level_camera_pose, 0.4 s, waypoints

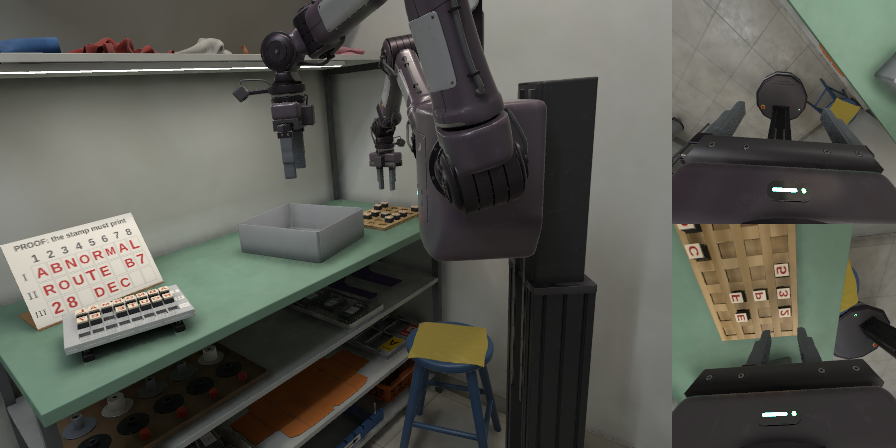R 155 325 1575, 0 100 0, 73 0 -69, 38. L -89 126 865, 0 100 0, 7 0 100, 110. Base. Camera 469, -2 27 96, 100 8 0
R539581644500600500573500431038 L478531466500600500507500600110 B500500500

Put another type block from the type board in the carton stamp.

R539609643500600500573500431038
